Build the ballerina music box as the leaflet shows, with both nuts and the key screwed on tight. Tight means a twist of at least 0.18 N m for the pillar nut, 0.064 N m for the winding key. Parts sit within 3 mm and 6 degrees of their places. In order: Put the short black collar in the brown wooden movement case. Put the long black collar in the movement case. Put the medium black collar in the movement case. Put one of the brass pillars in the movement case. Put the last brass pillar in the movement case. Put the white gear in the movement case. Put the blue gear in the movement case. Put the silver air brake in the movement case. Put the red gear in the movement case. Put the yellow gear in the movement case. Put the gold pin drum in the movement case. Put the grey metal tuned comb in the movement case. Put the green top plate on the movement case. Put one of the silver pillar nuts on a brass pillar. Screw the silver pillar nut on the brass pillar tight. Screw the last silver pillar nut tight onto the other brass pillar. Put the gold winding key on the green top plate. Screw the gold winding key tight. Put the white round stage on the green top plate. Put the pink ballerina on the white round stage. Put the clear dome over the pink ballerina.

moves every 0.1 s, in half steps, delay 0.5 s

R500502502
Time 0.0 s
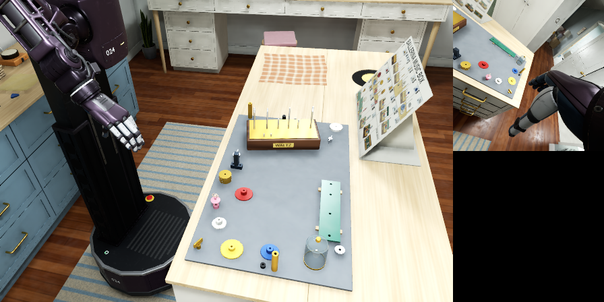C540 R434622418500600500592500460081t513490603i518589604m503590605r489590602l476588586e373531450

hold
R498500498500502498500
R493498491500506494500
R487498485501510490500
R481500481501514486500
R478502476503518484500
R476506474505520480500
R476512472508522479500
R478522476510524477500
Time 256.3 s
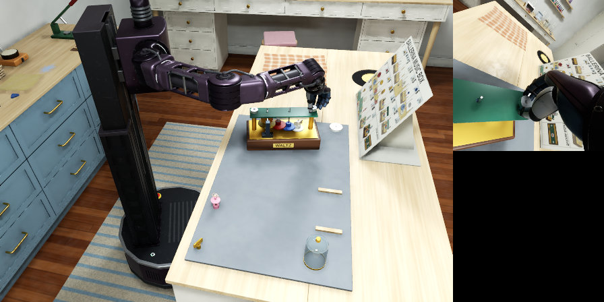C540 R564666511500600501553500585024t512519604i518557605m503555605r489550602l476553591e492619465

R521500512t499507499
R524500502t497508499
R521502490t494507499
R516504479t491503500
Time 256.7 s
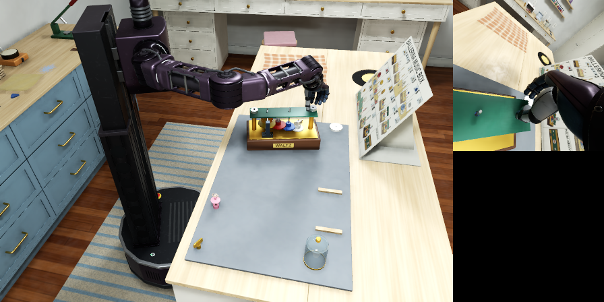C540 R564666516500600500553500585036t513512605i518560606m503561605r489560602l476562591e493619467

R504504472t491499501
R494504471498500500500t492494501
R484502475t495491502
R475502482t498488502
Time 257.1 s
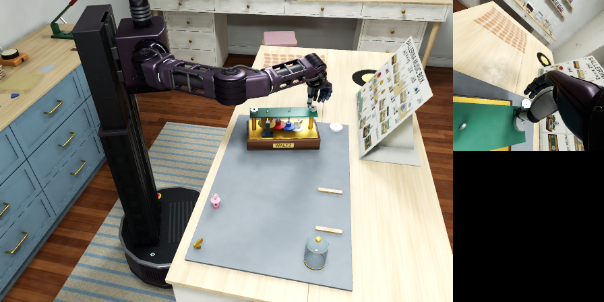C540 R568665519500600501553500585028t519521604i518560606m503561605r489561602l476563591e496620471

R470500494t502489502
R470500504t504493501
R475500514t504496500
R480500521t504499500e502496502
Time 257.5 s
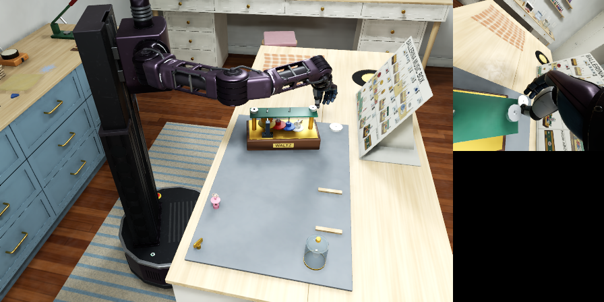C540 R570666514500600500553500585021t508527603i518560606m503561605r489561602l476563591e496621470

R488500525t503502500e509494511
R496502526t502504500
R506502525t501506499
R515502519t500506499
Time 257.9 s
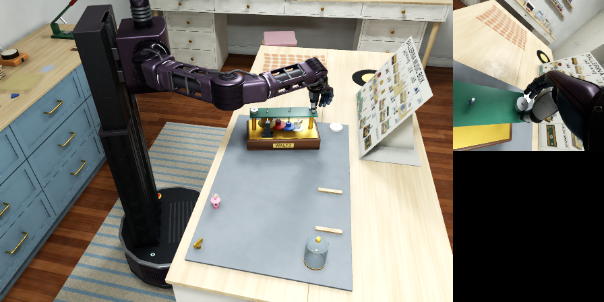C540 R565666512500600500553500585034t509514605i518560606m503561605r489561602l476563591e492620465

R521500512t498507499
R524500502t496507499
R521502490t493505499
R514504479t491501500
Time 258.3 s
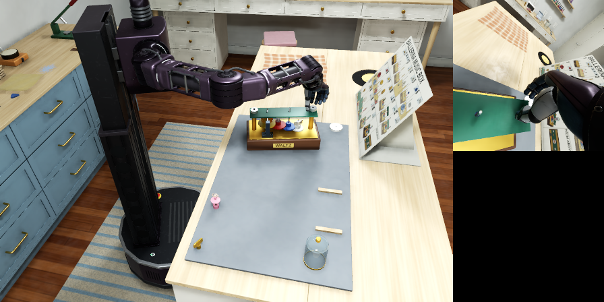C540 R564666517500600500553500585035t514513605i518560606m503561605r489561602l476563591e494619467

R504504472t492497500
R494504471t494494501
R482502475t496491501
R473502482t499489502
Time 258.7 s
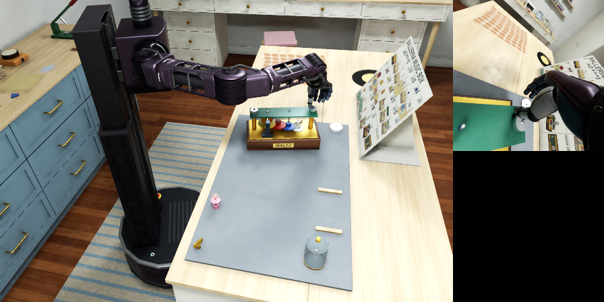C540 R568666519500600500553500585027t518521604i518560606m503561605r489561602l476563591e497620471

R470500494t502489502
R470500504t504493501
R475500514t504497501
R480502521t503502500
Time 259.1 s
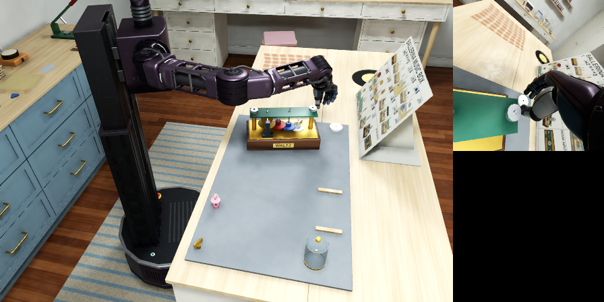C540 R570666514500600500553500585022t508526603i518560606m503561605r489561602l476563591e495620470

R488502525t502504500
R496502526t501505499e513494517
R506500525t501506499
R517498519t500506499
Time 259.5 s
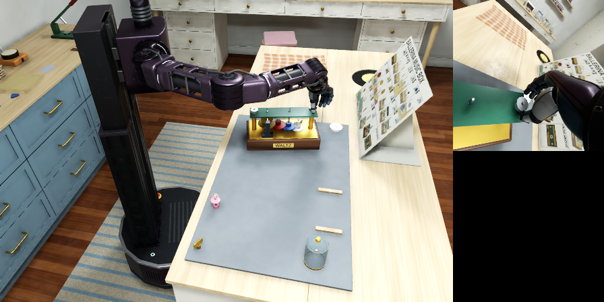C540 R565666512500600500553500585035t510513605i518560606m503561605r489561602l476563591e492620465

R521500512
R522502502t496507499
R521502490t493505500
R514504479t492501500
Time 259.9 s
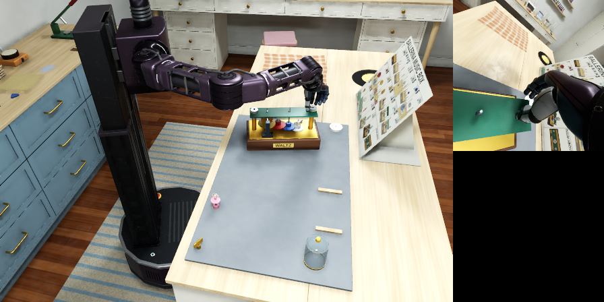C540 R564666516500600500553500585034t514514605i518560606m503561605r489561602l476563591e494619467

R504504472t492497500
R494504471t493493501
R484504477t496490501
R475502482t499488502
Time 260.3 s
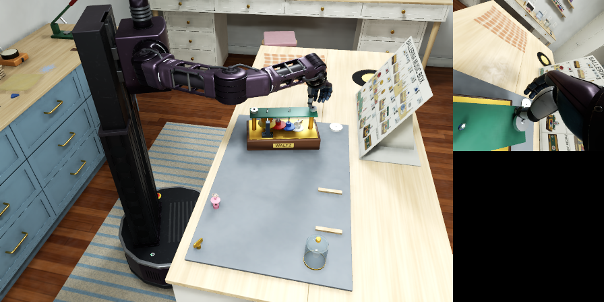C540 R568666519500600500553500585026t518522604i518560606m503561605r489561602l476563591e497620471

R470500494t502491501
R470500504t504494501
R473500514t504500500
R480500521t504503500
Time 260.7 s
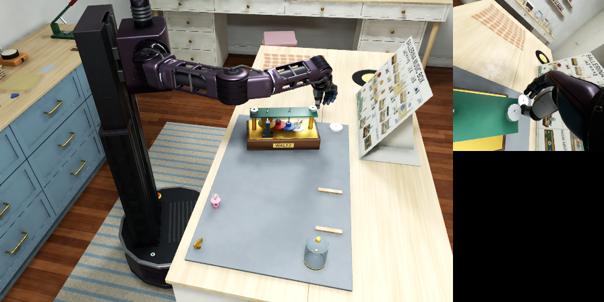C540 R570666513500600500553500585023t508526603i518560606m503561605r489561602l476563591e495620470

R490502525t502504500
R498502528
R506500525t500505500
R515500519t499506499
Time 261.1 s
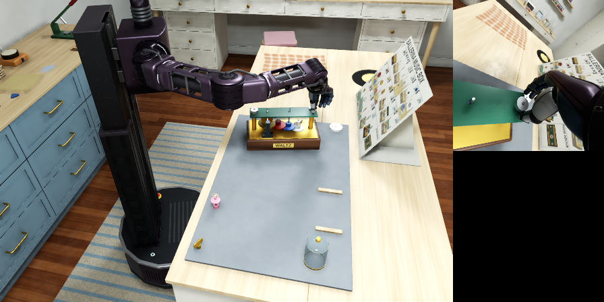C540 R565666512500600500553500585034t510514605i518560606m503561605r489561602l476563591e492620465

R521500512t498508499
R524502502t496508499
R521502490t493506499
R514504479t492501500
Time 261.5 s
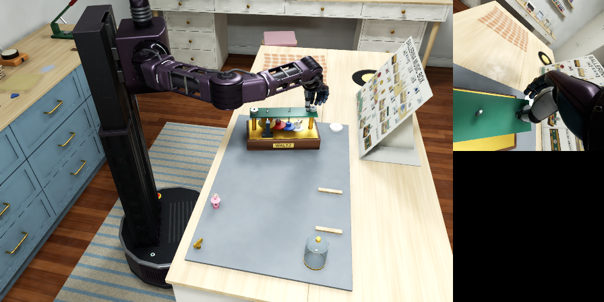C540 R564666516500600500553500585035t514514605i518560606m503561605r489561602l476563591e494620467

R504504474t493497500
R494504473t495493501e498498498
R484502479t498491501e491498489
R473500482t501490502
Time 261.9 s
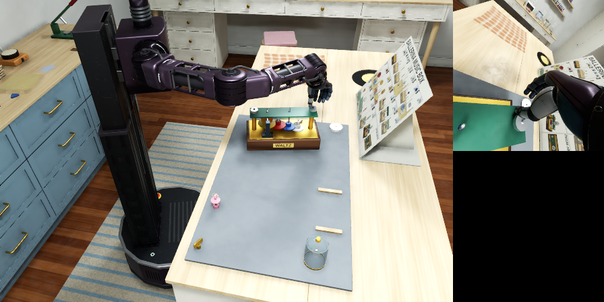C540 R568666519500600500553500585025t517523604i518560606m503561605r489561602l476563591e497621471

R465500487t502492501
R465500491t504495501
R474500496t504499500
Rt503502500
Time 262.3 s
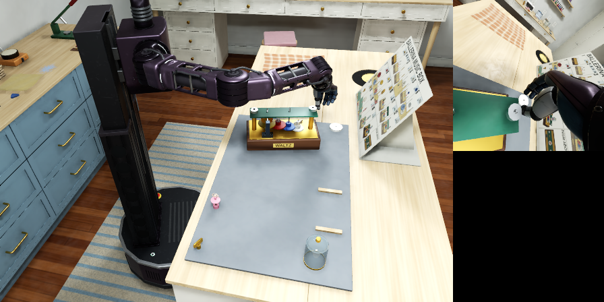C540 R570666513500600500553500585023t508525603i518560606m503561605r489561602l476563591e496620470

hold
hold
hold
hold
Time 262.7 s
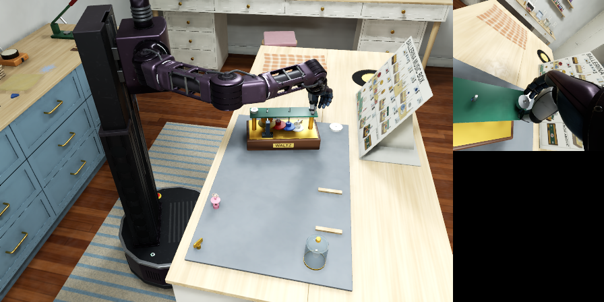C540 R564666510500600500553500585033t510515605i518560606m503561605r489561602l476563591e491620464

hold
hold
hold
R495498518
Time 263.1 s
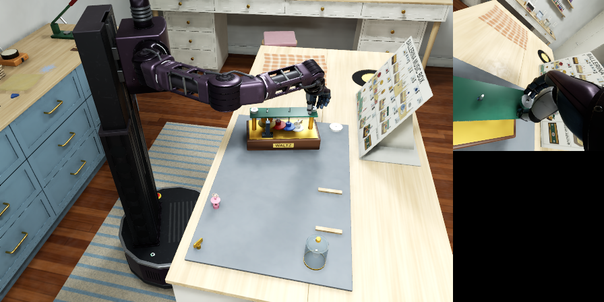C540 R564666510500600500553500585031t513517605i518560606m503561605r489561602l476563591e491620464

R492496531
R493498536
R498500532
R508500525t500504500
R515500519t499505499
R521502510t497506499
R522502502t495507499
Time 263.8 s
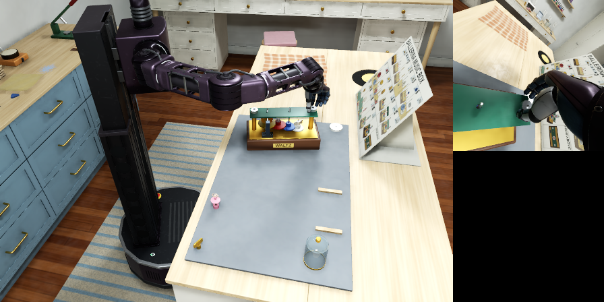C540 R563666515500600500553500585033t513515605i518560606m503561605r489561602l476563591e492620465

R519502489
R514504479t491501500
R504504472t493497500
R494502473t496494501
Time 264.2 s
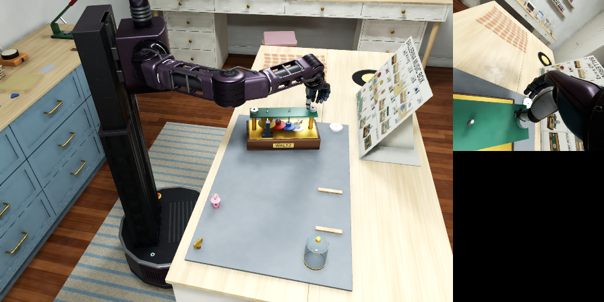C540 R566666519500600500553500585032t518517605i518560606m503561605r489561602l476563591e495620470

R482502479t498491501
R475500486t500492501e493496487
R470500496t503494501
R472500504
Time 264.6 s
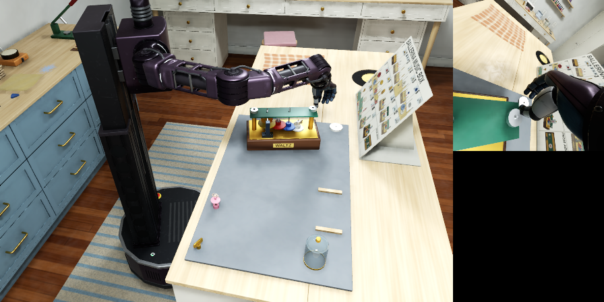C540 R570666516500600500553500585022t510526603i518560606m503561605r489561602l476563591e497621471

R475502514t505499500
R480500521
R488500525t504502500
R496500528t502503500
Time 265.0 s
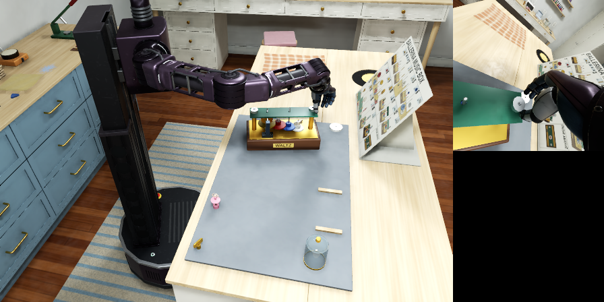C540 R567666511500600500553500585032t508516604i518560606m503561605r489561602l476563591e494620467

R506500525t501505500
R515502519t500505500
R521502510t498506499
R524502502t496506499
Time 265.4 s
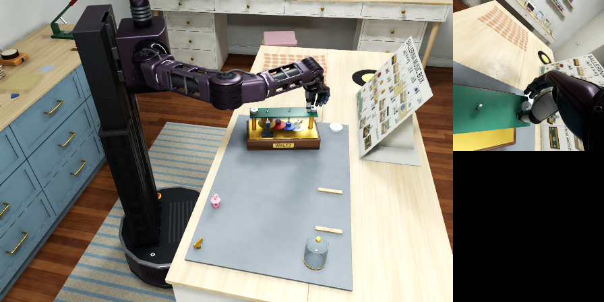C540 R564666515500600500553500585035t513513605i518560606m503561605r489561602l476563591e492620465

R521502490t493505499
R513504481t491501500
R504504474t492498500
R494504471t493494501
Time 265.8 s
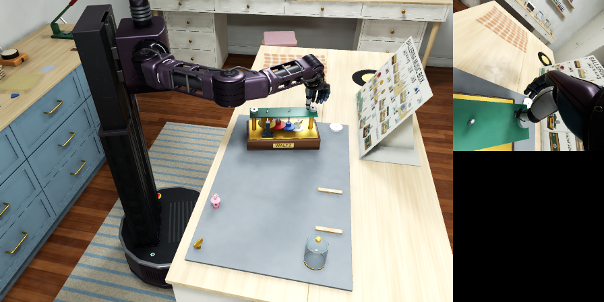C540 R566666518500600500553500585032t519516605i518560606m503561605r489561602l476563591e495620469

R482502475t496491501
R473502482t499489502
R470500494t502490502
R470500504t504494501
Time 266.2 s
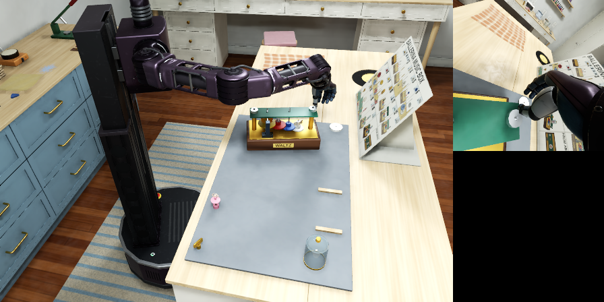C540 R570666516500600500553500585022t513526603i518560606m503561605r489561602l476563591e497621471

R473500514t504497500e494494494
R480502521t503500500
R490502525t502503500
R498500526t501505500
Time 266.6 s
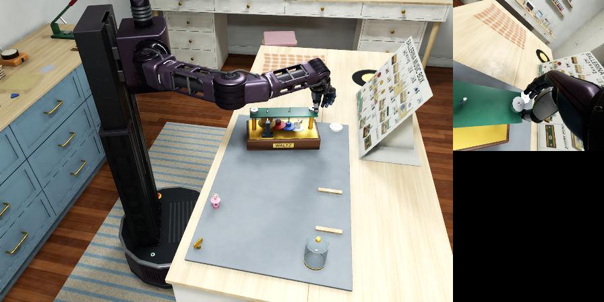C540 R567666511500600500553500585032t508516604i518560606m503561605r489561602l476563591e494621467

R506500525t501506500
R515500519t500507499
R521502512t498508499
R524502502t496508499
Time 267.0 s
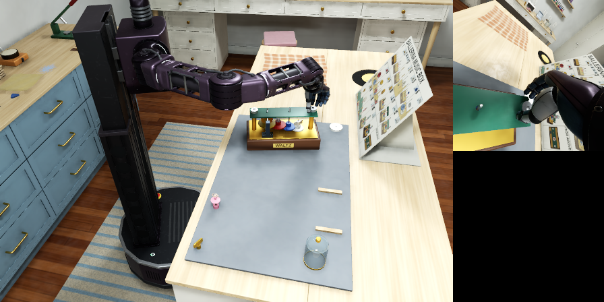C540 R564666515500600500553500585035t512513605i518560606m503561605r489561602l476563591e492620466

R521502490t493506499
R514502479t492502499
R502504474t493497500
R492502475t496494501
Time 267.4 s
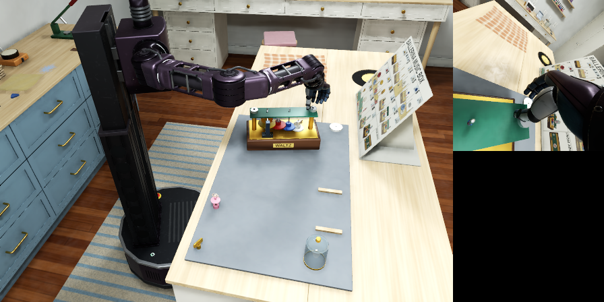C540 R566666518500600500553500585032t518516605i518560606m503561605r489561602l476563591e495620470

R482500479t498492501
R475500486t501491502
R470500496t503492501
R470500504t504495501
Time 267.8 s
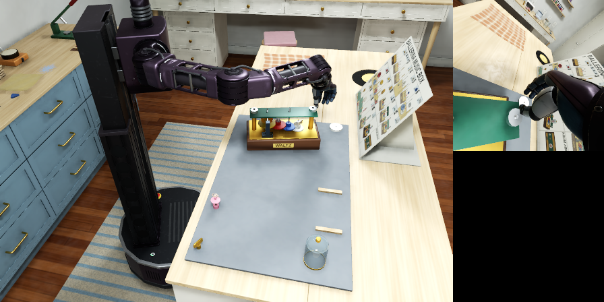C540 R570666515500600500553500585022t511526603i518560606m503561605r489561602l476563591e497621471

R475500514t505498501
R480500523t504500500
R488500525t503502500e509494511
R496500526t502503500
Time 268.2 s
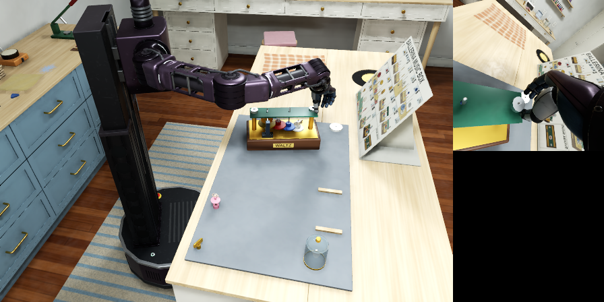C540 R567667511500600500553500585031t508517604i518560606m503561605r489561602l476563591e494621467

R508500525t501504500
R515502519t500504500
R519502509t498506499
R522502500t496505499
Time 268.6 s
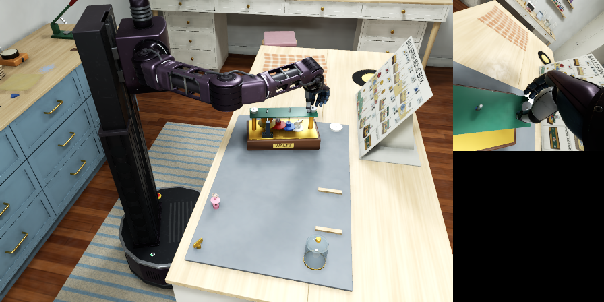C540 R563666515500600500553500585035t513514605i518560606m503561605r489561602l476563591e492620465

R521502490t494503499
R513504481t492500500
R504504474t491496500
R494504471t492493501
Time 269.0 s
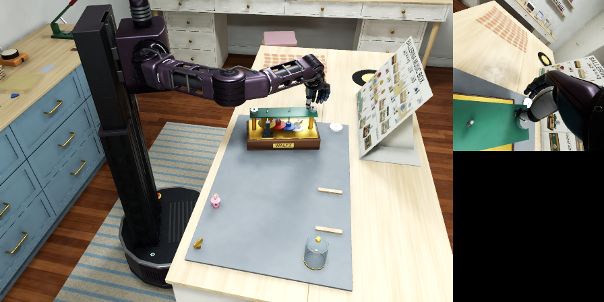C540 R566666519500600500553500585031t518517605i518560606m503561605r489561602l476563591e495620470

R484502475t495490501
R473502480t499489502
R465500487t502490502
R463500491t503495501
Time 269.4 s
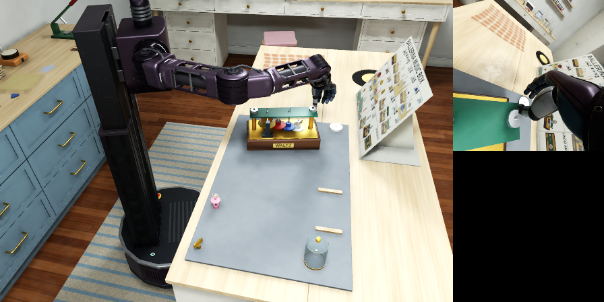C540 R570666516500600500553500585022t513526603i518560606m503561605r489561602l476563591e497621471

R474500496t504500500
Rt503503500
Rt502504500
hold
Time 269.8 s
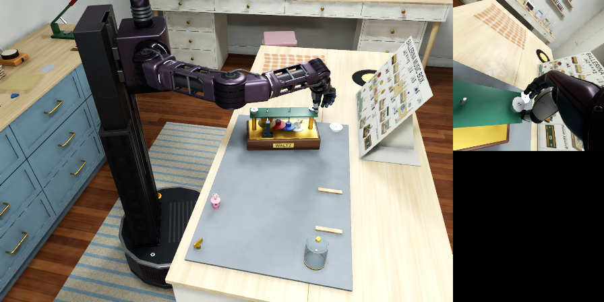C540 R567666511500600500553500585032t508516604i518560606m503561605r489561602l476563591e493621466

hold
hold
hold
hold
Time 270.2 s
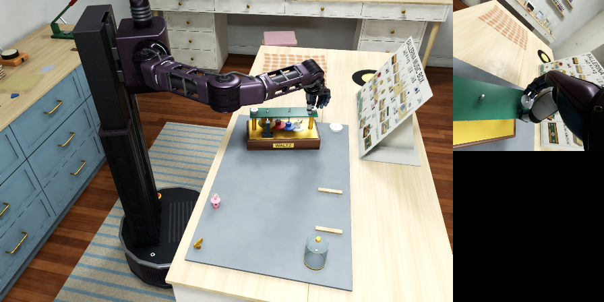C540 R564666510500600500553500585031t512517605i518560606m503561605r489561602l476563591e491621464

hold
R495500518
R492500531
R493500536e513494517
R498500530
R508500527t501505499
R516500521
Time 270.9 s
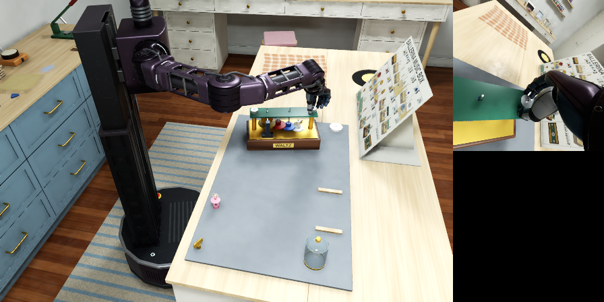C540 R564666511500600500553500585030t512518605i518560606m503561605r489561602l476563591e492621464

R521500512t499508499
R522500502t496507499
R521502490t493506499
R514502479t492501499
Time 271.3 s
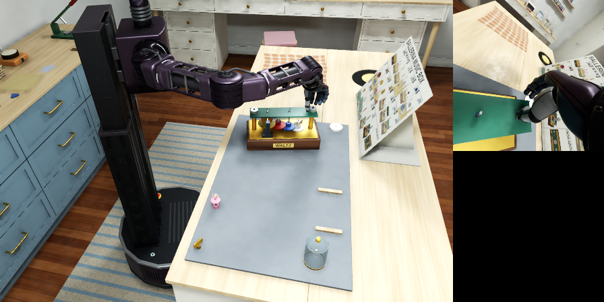C540 R564666517500600500553500585035t514513605i518560606m503561605r489561602l476563591e494619467

R502502474t495498500
R494502473t496494501
R484502479t499493501
R475502484t501491502
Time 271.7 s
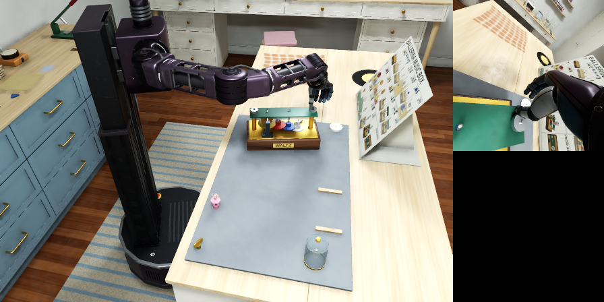C540 R569666518500600500553500585025t515523604i518560606m503561605r489561602l476563591e497620471

R468500494t503490502
R470498504t504493501
R473498516t505496501
R480500523t504499500
